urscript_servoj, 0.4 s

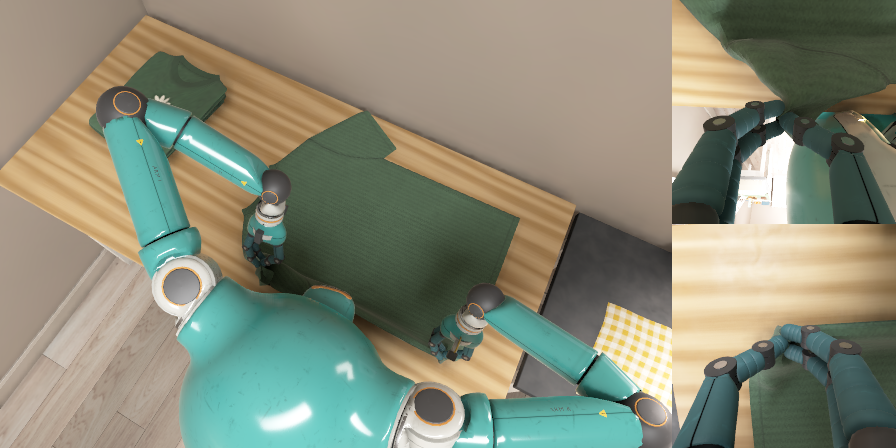R joints 79 85 -80 140 97 -79 -20, 230 -255 861, -34 0 -94, -1 100 0, 0, tips 0 -5 142, 12 5 145, -12 7 145. L joints 121 80 -116 143 -65 66 -19, 203 217 922, -43 0 -90, 1 -100 0, 0, tips 0 4 141, 12 -7 145, -12 -6 145. Torso joints 453. Base. Camera -10 -95 1958, 34 18 -92, 48 -88 0
servoj([1.3759, 1.4830, -1.3910, 2.4434, 1.6891, -1.3707, -0.3459]) # right
rq_move(255) # right
set_thumb([0.000, -0.005, 0.142]) # right
set_index([0.012, 0.005, 0.145]) # right
set_middle([-0.012, 0.007, 0.145]) # right
servoj([2.1169, 1.3914, -2.0240, 2.5029, -1.1379, 1.1547, -0.3265]) # left
rq_move(255) # left
set_thumb([0.000, 0.004, 0.141]) # left
set_index([0.012, -0.007, 0.145]) # left
set_middle([-0.012, -0.006, 0.145]) # left
set_torso([0.453])
set_base([0.000, 0.000, 0.0000])

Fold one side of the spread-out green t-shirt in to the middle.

servoj([1.4026, 1.4269, -1.3815, 2.2969, 1.8180, -1.4489, -0.4445]) # right
set_thumb([0.000, 0.013, 0.132]) # right
set_index([0.012, -0.010, 0.136]) # right
set_middle([-0.012, -0.010, 0.137]) # right
servoj([2.0901, 1.3511, -1.9975, 2.3663, -1.0371, 1.2205, -0.4392]) # left
set_thumb([0.000, -0.013, 0.131]) # left
set_index([0.012, 0.008, 0.137]) # left
set_middle([-0.012, 0.009, 0.137]) # left
